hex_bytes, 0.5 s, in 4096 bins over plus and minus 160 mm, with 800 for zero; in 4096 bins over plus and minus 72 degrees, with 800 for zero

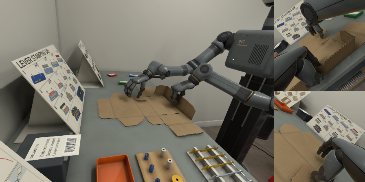R 21 334 746, -22 95 -20, -79 -30 -53, 52, tips 16 12 123, 27 81 125, 6 81 125, -16 82 121. L 257 330 728, -4 100 9, 98 2 18, 0, tips 17 -32 122, 23 -47 124, 6 -45 122, -13 -47 121. Base. Camera 369, 4 38 92, 99 -11 0

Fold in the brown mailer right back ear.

6B776342885C7F07F8766800800800800800800800800800800800800800800800800800800FFF800800800800800800800800800800800800800800800
